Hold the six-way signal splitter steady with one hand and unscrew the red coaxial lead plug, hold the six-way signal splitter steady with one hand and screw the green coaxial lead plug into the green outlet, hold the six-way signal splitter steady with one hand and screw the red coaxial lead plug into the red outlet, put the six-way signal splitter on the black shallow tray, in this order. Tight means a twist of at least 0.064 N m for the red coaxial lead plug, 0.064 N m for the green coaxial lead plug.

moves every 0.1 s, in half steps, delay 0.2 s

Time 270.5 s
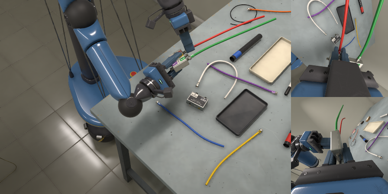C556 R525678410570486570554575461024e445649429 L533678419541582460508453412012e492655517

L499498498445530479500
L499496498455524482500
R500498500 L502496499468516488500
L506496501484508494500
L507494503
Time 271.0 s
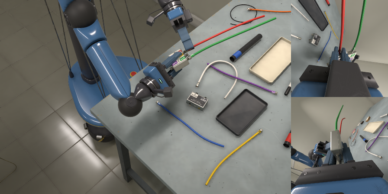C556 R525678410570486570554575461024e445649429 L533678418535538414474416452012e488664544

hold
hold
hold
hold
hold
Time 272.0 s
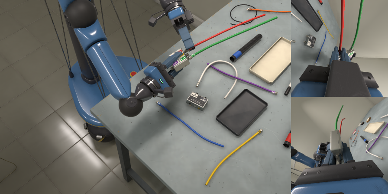C556 R526677410571485569554575461024e445649429 L533677418532532411470414459012e488664546

hold
hold
hold
L497500499507498503500
L498502497525494512500
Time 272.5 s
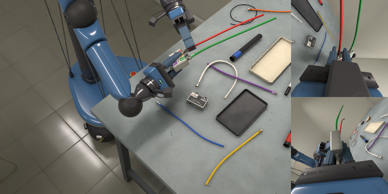C556 R525678410570485569554575461024e445649429 L534677419533532411470414458022e488664546

L499502496543490522500
L501504497555486529500
L499508498560482533500
L499510498564478539500
L498510501572474548500
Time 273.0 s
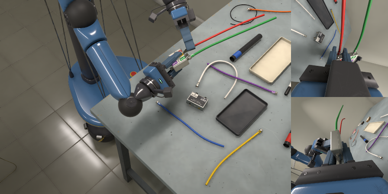C556 R525678410570485569554575461024e445649429 L534678418532560427486427434022e491662535

L498506504571474546500
L497504507561474541500
L496504508553474537500
L496500508546476534500
L496498508539478530500
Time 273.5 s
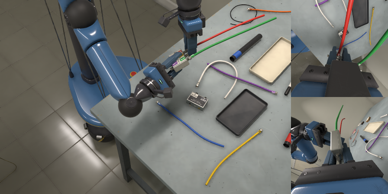C556 R525678410571485569554575461024e445649429 L533681418509598484526482405022e503643501

L496498508528482520500
hold
hold
hold
hold
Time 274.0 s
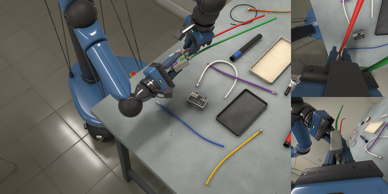C556 R525678410570485569554575461024e445649429 L532681420487598514542518411022e511624486

hold
hold
hold
hold
hold
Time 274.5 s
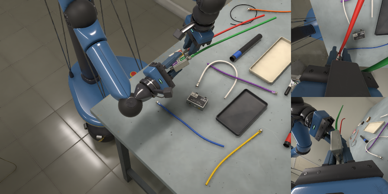C556 R525678410570485569554575461024e445649429 L532681420487598514542518411022e511624487

L498500501500500500478
hold
L500498500
hold
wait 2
L501500502493504497500
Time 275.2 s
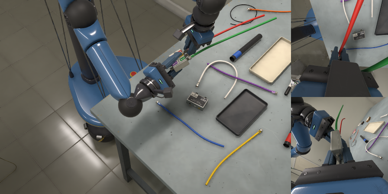C556 R525678410570485569554575461024e445649429 L532681420487598514542518411011e511624486

L501500502478512493500
L499500503466518489500
L500500500456524484500
L502500499444530480500
L502500496437534477500
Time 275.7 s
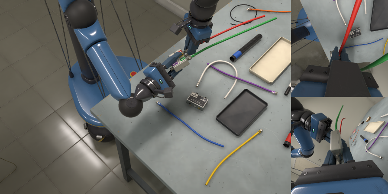C556 R525678410570485570554575462024e445649429 L532681419493600499535502406010e508635494

L503500493429538472500
L502498492421544471500
L500496493424542471500
L498496494429538472500
L499496496437534474500
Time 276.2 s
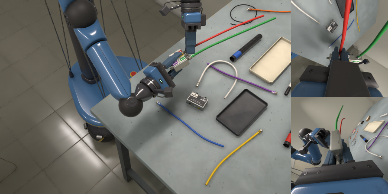C556 R525678410570486570554575461024e445649429 L533681417503579438497438421010e499657523

L499496496448526479500
L499496498455524482500
L499498498456522484500
L499498498456522484500
L499496498455524482500
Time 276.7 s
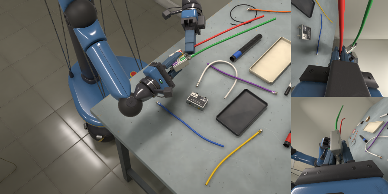C556 R525678410571486570553575461024e445650429 L532679416491533406464411473010e495662539

L499496498455524482500
L497496499456522484500
L498494501457522483500
L497492502458522484500
L497492502465516487500
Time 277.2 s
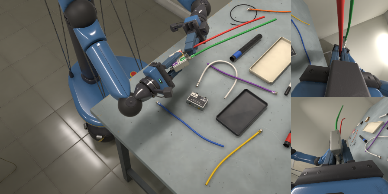C556 R525678410571486569553575460024e445650429 L532678415471493404449417521010e502660533

L498494501481508493500
L498496501
hold
hold
hold
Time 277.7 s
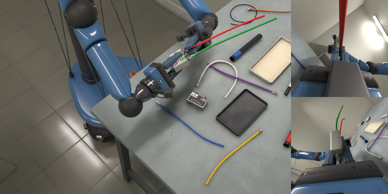C556 R526678410570485569554575461024e445649429 L531676416459474413446430547010e512653522

hold
hold
hold
L500498500500500500511
hold
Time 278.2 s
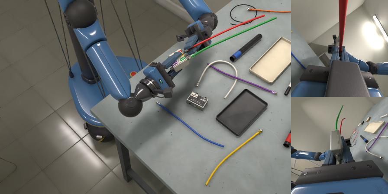C556 R525678410570485569554575461024e445649429 L531676416459474413446430547010e512653522

hold
hold
hold
hold
L498500501504498502500
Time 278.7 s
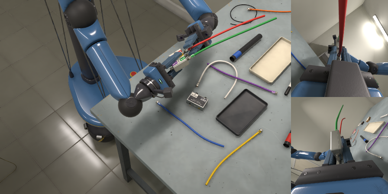C556 R525678410570485569554575461024e445649429 L531676416459474413446430547021e512653522

L500502500519490507500
L500504500532484512500
L499502503538480514500
L501502502542478516500
L503504501544478516500
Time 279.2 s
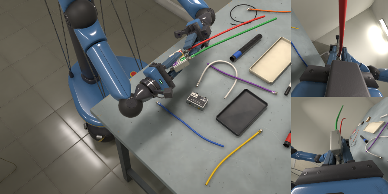C556 R525678410570485569554575461024e445649429 L531677415466484407447422533021e505658529

L502504499544476516500
L504504499544476516500
L503504501544476516500
L503506501544476516500
L501506502544476516500
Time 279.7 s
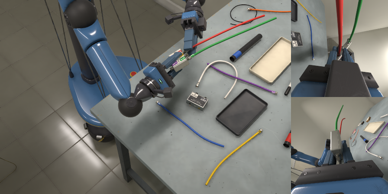C556 R525678410570485569554575461024e445649429 L532678415486521403458410486021e496662539

L502506503551474519500
L503510505563468523500
L504510507573462527500
L503510508582458530500
L499506510585456530500
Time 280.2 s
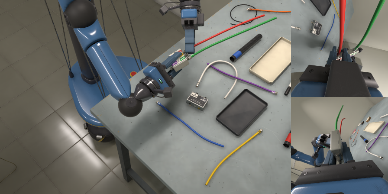C556 R525678410570485569554575461024e445649429 L532680416501564423483424437021e497660531

L498502511574462525500
L498500511556472520500
L497498509531484511500
L499496506
L498498504501500502500
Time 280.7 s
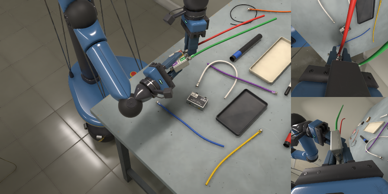C556 R525678410570485569554575461024e445649429 L533681418499598481525482405021e505643502

L499498503
hold
hold
hold
hold
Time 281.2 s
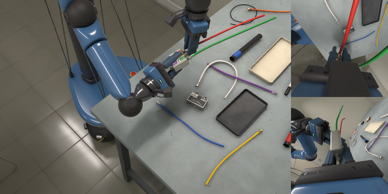C556 R525678410570485569554575461024e445649429 L532681419497599486528487405021e506641500

hold
L500498500500500500479
hold
hold
hold
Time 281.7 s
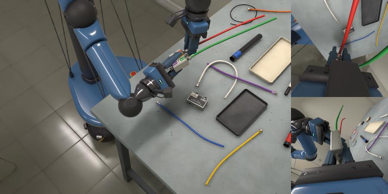C556 R525678410570485569554575461024e445649429 L533681419497599486528487405021e506641500

hold
hold
L498500501493504497500
L498502501475514490500
L500502500453524483500
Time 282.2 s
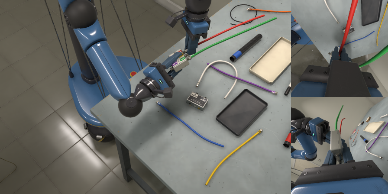C556 R525678410570485569554575461024e445649429 L533681419497599486528487405010e506641500

L501500497431536476500
L501498494418544470500
L499496496421542471500
L497496495428538471500
L498496494437534474500
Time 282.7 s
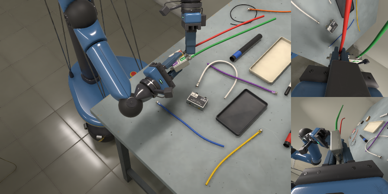C556 R525678410570487570553575461024e445649429 L533681417503578438497438421010e499657523

L499498496448528479500
L498498497455524482500
L499498498457522483500
L497498499457522483500
L497496499456524484500
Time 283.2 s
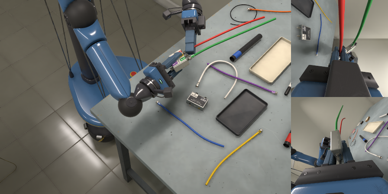C556 R525678410571486569553575460024e445650429 L532679415491532406463411474010e495663539

L497496499456524484500
L497496499455522482500
L497494499456522484500
L496492501458522484500
L495492503468516488500
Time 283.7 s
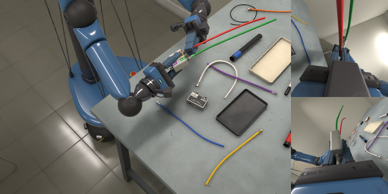C556 R525678410571486569553575460024e445650429 L532677415471492404449417522010e502660533

L497494502484508494500
hold
hold
L497498502498500501500
hold
